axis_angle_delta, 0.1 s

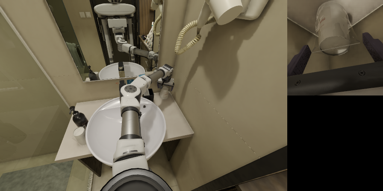R 924 -303 99, 31 -17 -94, 47 88 0, 102. Base. Camera 253 -13 650, 74 -12 -67, -16 -99 0

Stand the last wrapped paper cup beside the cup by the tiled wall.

position: -0.1 0.0 0.2; rotation: 0.16 0.81 0.56 0.1
base: 0.0 0.0 0.0
